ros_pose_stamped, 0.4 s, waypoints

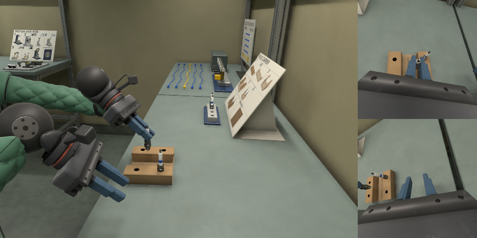R 869 -178 98, 68 24 -69, 14 -97 -21, 30. L 872 37 117, 75 -7 -65, -10 -99 0, 9. Base. Camera 1050 -592 430, -14 92 -38, 99 15 2
right_pose: {position: {x: 0.8695, y: -0.1779, z: 0.0980}, orientation: {x: -0.920, y: -0.026, z: -0.372, w: 0.122}}
right_gripper: {position: 0.0300}
left_pose: {position: {x: 0.8723, y: 0.0367, z: 0.1174}, orientation: {x: 0.908, y: -0.047, z: 0.415, w: 0.020}}
left_gripper: {position: 0.0093}
base: {forward: 0.0000, left: 0.0000, turn_left: 0.000}

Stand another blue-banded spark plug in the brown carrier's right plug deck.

right_pose: {position: {x: 0.8694, y: -0.1786, z: 0.0979}, orientation: {x: -0.920, y: -0.026, z: -0.372, w: 0.122}}
left_pose: {position: {x: 0.8536, y: -0.0143, z: 0.0927}, orientation: {x: 0.907, y: -0.063, z: 0.415, w: 0.030}}
left_gripper: {position: 0.0003}
